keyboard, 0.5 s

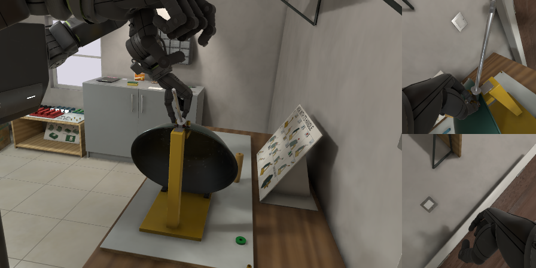R -5 29 357, 63 77 -10, 76 -64 -12, 11, tips 14 23 91, 14 56 92, 5 36 62, -8 34 55, -17 33 50. L -43 226 746, 0 100 0, -99 0 14, 0, tips 15 -31 104, 13 -48 105, 5 -37 55, -8 -34 49, -18 -33 44. Base. Camera 538, 3 33 94, 100 -8 0

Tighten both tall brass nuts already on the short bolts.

L> thumb -1 10 5 index -2 -9 6 middle 0 -1 -2 ring 0 -2 -2 little 0 -2 -1
